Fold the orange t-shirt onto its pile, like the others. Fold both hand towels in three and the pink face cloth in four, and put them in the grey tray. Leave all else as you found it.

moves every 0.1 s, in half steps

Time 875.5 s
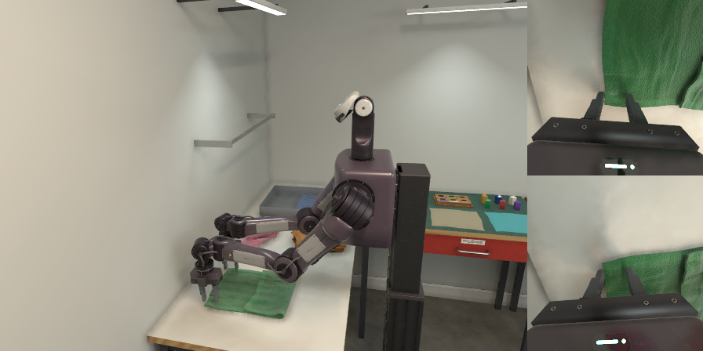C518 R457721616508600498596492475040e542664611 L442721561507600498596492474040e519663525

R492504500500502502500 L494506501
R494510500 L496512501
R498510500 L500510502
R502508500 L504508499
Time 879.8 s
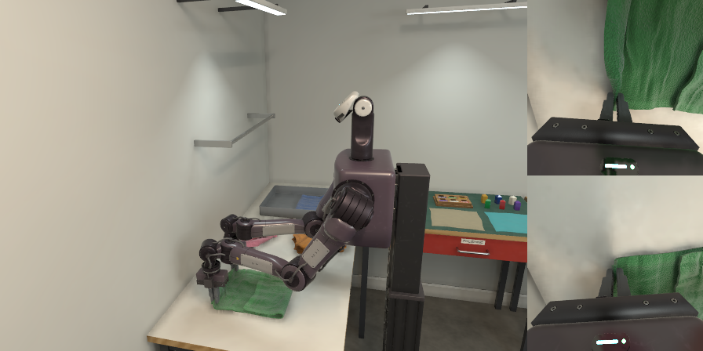C518 R462722615503600499597496474006e548668611 L447722560503600499597497474006e525668521

R531462494505500511500 L531462492503500512500
R531464492505500513500 L532464490503500514500
R531466492503500514500 L532466490503500514500
R533468492503500514500 L533470492503500512500
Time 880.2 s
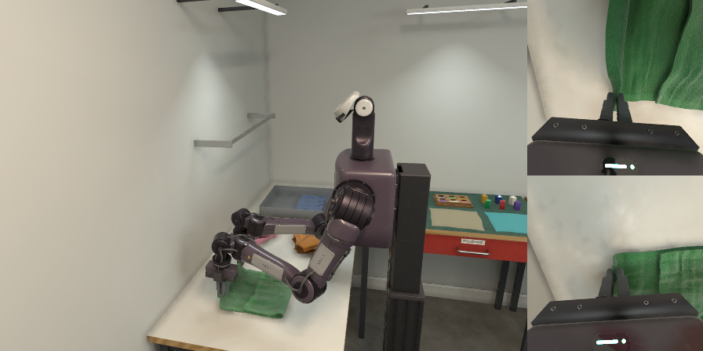C518 R469713613492600502596508474006e558674616 L455713558491600502596509475006e531673512

R535470491503500512500 L535472491503500512500
R537472492503500512500 L537470491503500512500
R539472492503500514500 L536472489503500514500
R539474490503500514500 L536474489503500514500
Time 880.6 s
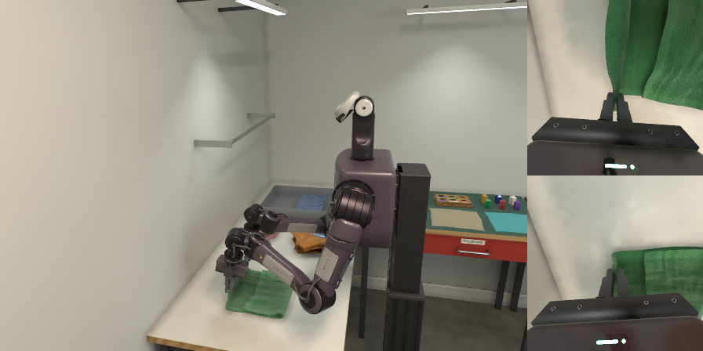C518 R477706611482598505595519475006e568676622 L462707556481598504595519475006e537676502

R539474490503500514500 L539474490503500514500
R539476490503500512500e532500535 L539476490503500514500
R541480490503500512500e532498537 L540480488503500512500
R541486490503500514500e538496536 L540484488503500514500
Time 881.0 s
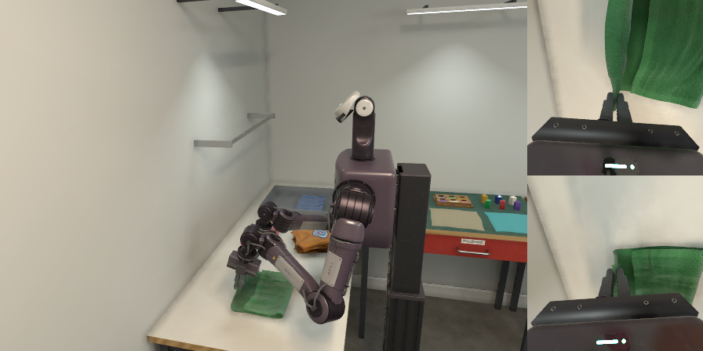C518 R486702609472596507592529475006e576677631 L471702553471596507592529475006e541677490

R543494489503500514500 L543494489503500514500e519496452
R545504489503500512500 L545504489503500512500e523494453
R543514489503500512500 L542512487505500511500e528494458
R541518490503500512500 L540520488503500512500e531494461
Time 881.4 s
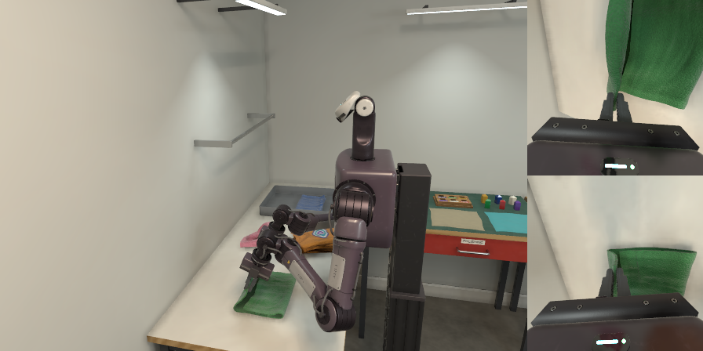C518 R494703607464593509590537476006e587675638 L479703551463593510590538476006e546676479

R539522490503500512500 L538524488502500510500e531492461
R539524490504500509500 L539524490502500510500
R539526490504500509500 L539524490502500510500
R537526491502500508500 L538524488502500510500
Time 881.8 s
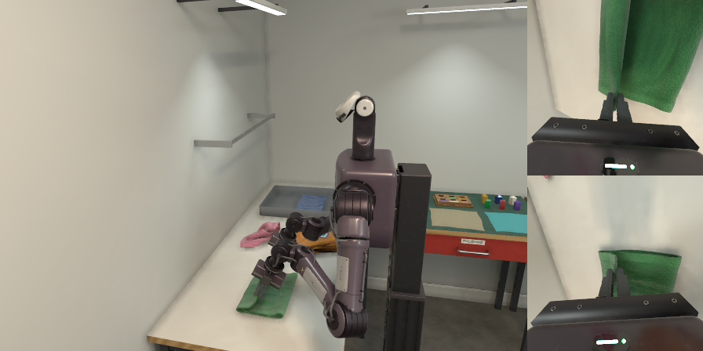C518 R502708605457589512586545477006e595673643 L487708549456589511586545477006e552673470

R538526488502500508500 L538526488502500508500
R538526488502500508500 L536528489501500506500
R535528491501500506500e537494499 L535528491502500508500e524492481
R535528491501500506500e538496494 L535528491502500508500
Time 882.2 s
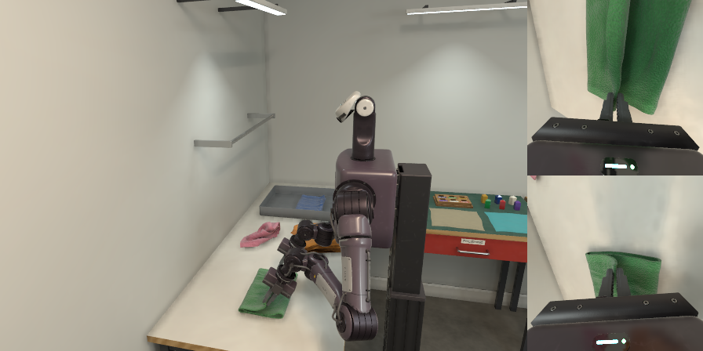C518 R511715602452587513584550478006e603670645 L496715546451586513583551478006e557671464

R529524493501500506500 L529524491
R519518495501500504500 L519518493499500504500
R510508498 L510508498
R504502499 L504502499500500500500
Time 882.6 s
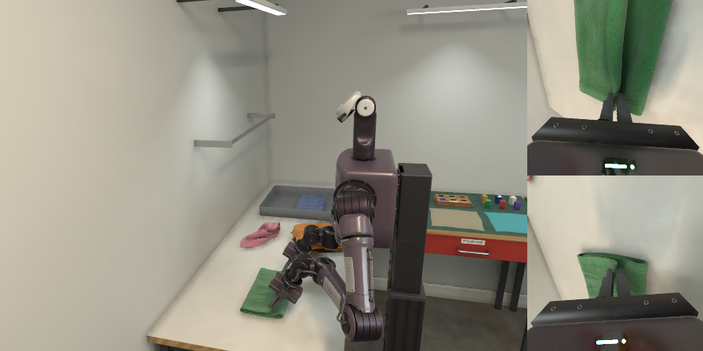C518 R515719601449585513582552478006e607669645 L500719545449585513582553478006e560669462

hold
hold
hold
R510500498 L510500498500500498500
R515500496501500496500 L515500496499500496500
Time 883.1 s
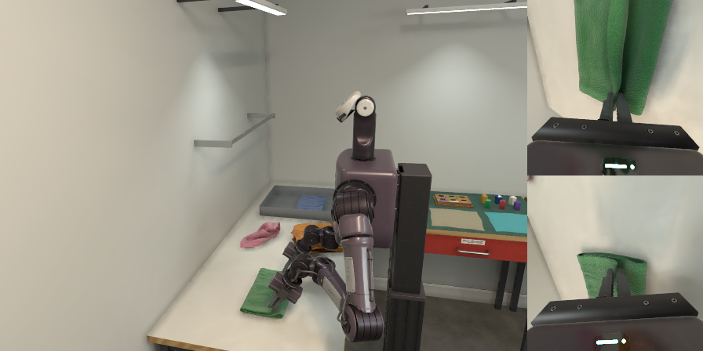C518 R515719601449585513582552478006e608669645 L500719545449585513582552478006e560669461

R517500496500500494500 L517500496499500494500
R515500496498500492508 L515500496498500492508
R512500497498500490500 L514498497498500490500
R510498498498500490516 L510498498498500490516
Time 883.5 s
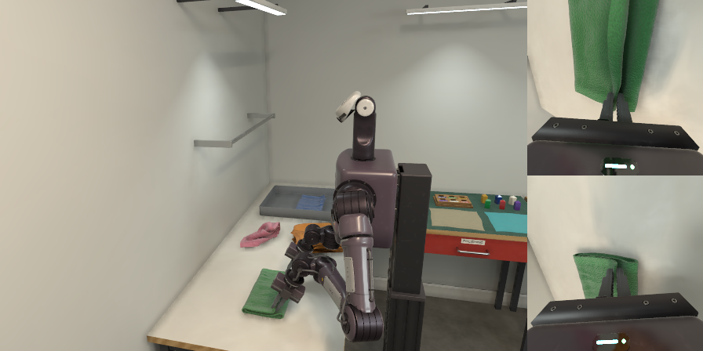C518 R518719600455588512586547478006e606669646 L503719544455588512585547477007e560669461

R508496498498500492500 L508498498498500492500
R510498498498500492519 L510498498498500490503
R512500497497500486500 L512498497497500486500
R515500496495500481500 L514500497495500481500
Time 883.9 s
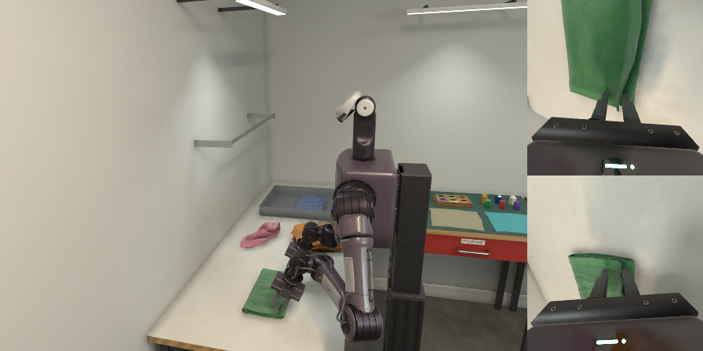C518 R520719600462592510589539477025e604670645 L505719544462592510589539476024e560670462

R517500496494500477500 L517502496494500477500
R521502495494500475500 L523502494494500475500
R527502493494500477500 L527502493494500477500
R530500490495500481500 L529502493495500481500
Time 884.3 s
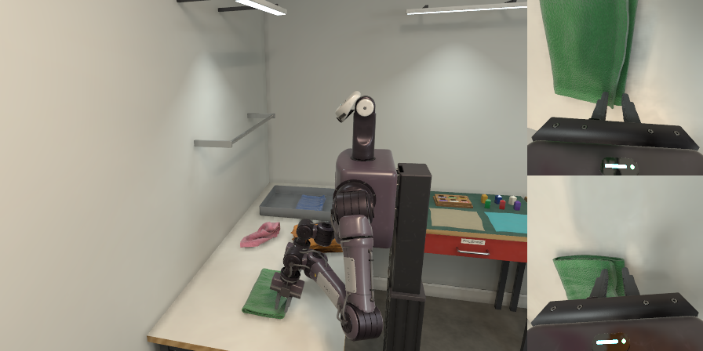C518 R525719598479598506595521475025e602671644 L510719543480598506594521475024e561672466

R533500492496500485500 L533500492496500485500
R533498492498500490505 L535496491498500490506
R524490490499500494500 L528490497
R512482491500500498512 L517484504500500498513
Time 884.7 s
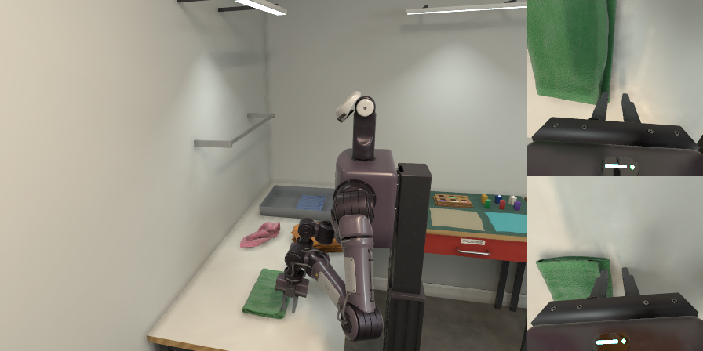C518 R531718596488599504596513475026e602670646 L516718541487599504596513475024e560671464

R499478490500500502500 L505478511500500502500
R491476490501500506505 L496474516501500504505
R480480495501500506500 L486480516501500506500
R472486497501500504500 L478486518
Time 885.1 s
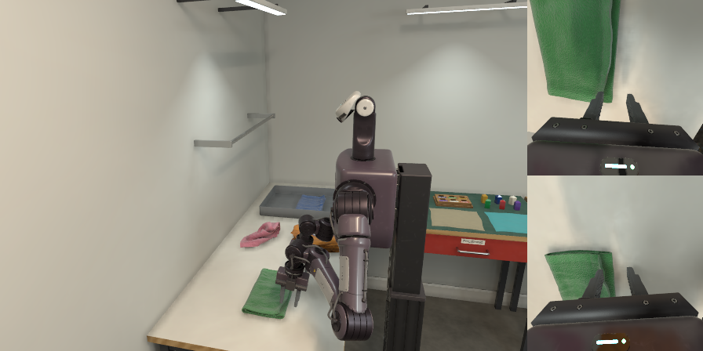C518 R529714595485599505596516475042e597669650 L515714544485599504595516475041e554670463

R475492498501500504500 L479492514501500504500
R481496499e486506493 L484496508
Re490504494 L493498504
R500498500498500500503 L499498502500500500503
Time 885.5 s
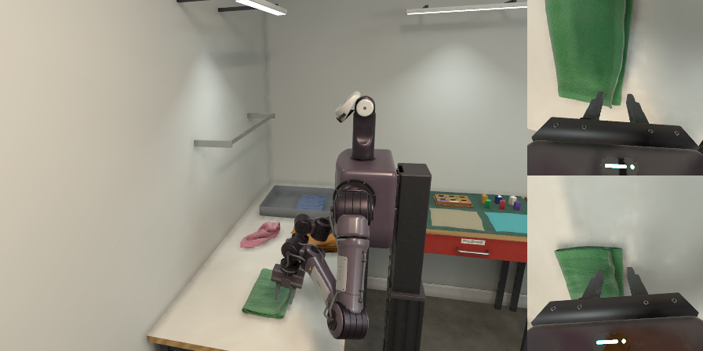C518 R524713595483598505595517475042e594670648 L511713547483599504595517475041e552671466

hold
hold
hold
R502500500502500500503
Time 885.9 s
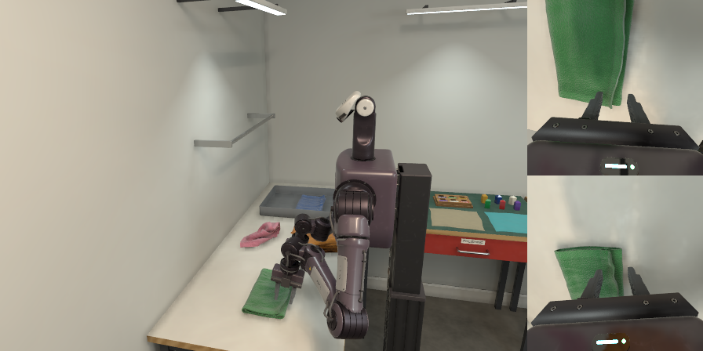C518 R524713595483598504595517475045e595670648 L511713547483599504595517475044e552671466

hold
hold
hold
R497504497 L500506502
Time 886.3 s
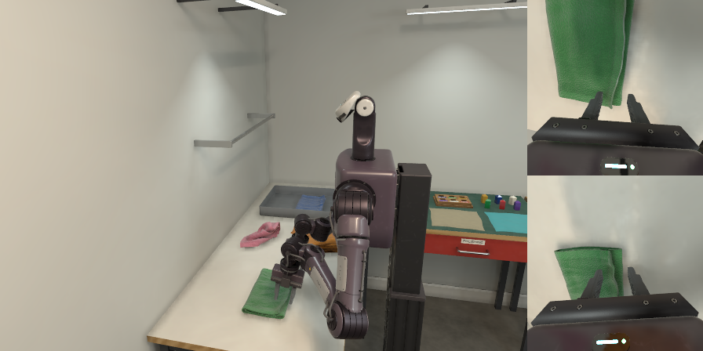C518 R524713595483598505595517475045e594670648 L511713547483599504595517475044e552671466

R493512496498502500503 L497512505500502500504
R490520494 L491520506
R490526494500502498505 L490526509500502498506
R491528496 L496530507
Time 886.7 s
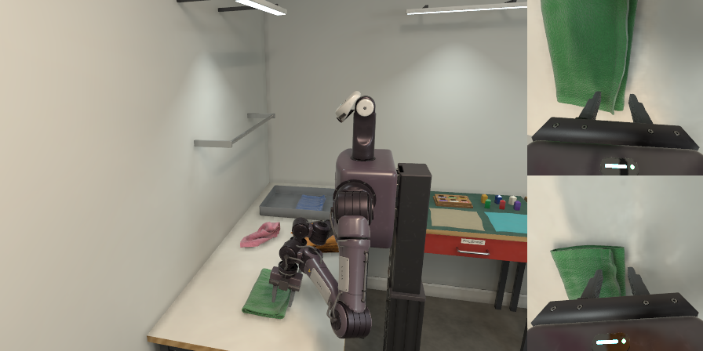C518 R522717594484599505595516474045e595673643 L510717548484599504595516474050e555674470

R497528497 L497528503
R500524498498500500500 L500524500
R502518500 L502518500
R502508500
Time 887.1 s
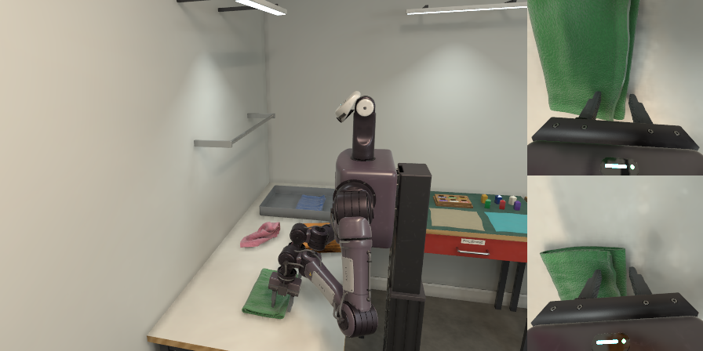C518 R521722593485599503595516474050e599675636 L509723549485599504595516473050e560675473

L502502500
hold
R502500500
hold
L502500500
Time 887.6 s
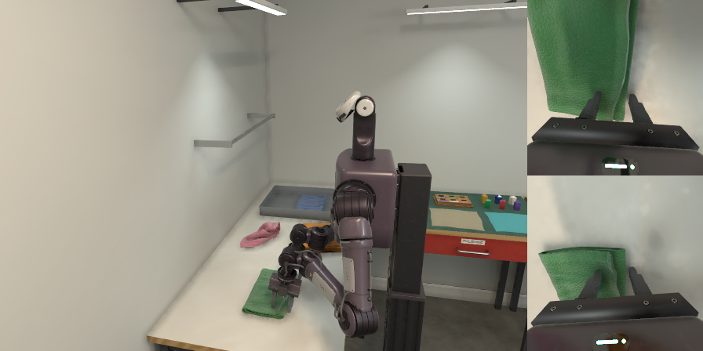C518 R521723593484599504595516474050e600675636 L509723549484599504595516473050e561675473

R502500500 L502502500
R502502500
L502502500
L502502500
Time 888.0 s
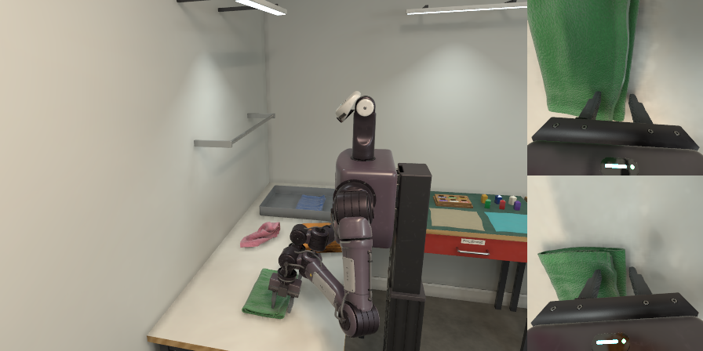C518 R521724593484599504595516474050e600675636 L509724549484599504595516473050e561675474

R502502500 L502502500
L502502500
R502502500 L502502500
hold
